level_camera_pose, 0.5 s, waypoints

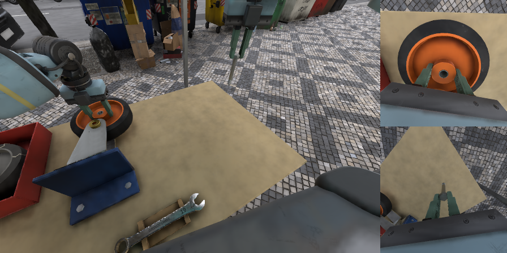R 142 159 430, -1 100 0, 100 1 3, 18. L -326 340 352, 0 100 -1, 96 0 27, 52. Base. Camera 425, 0 76 65, 100 0 0
R535540357499600500600501503018 L419585338500600499596500527052 B500500500

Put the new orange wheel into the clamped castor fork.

R536540357499600501600501503000 L421583330499600500596501527042
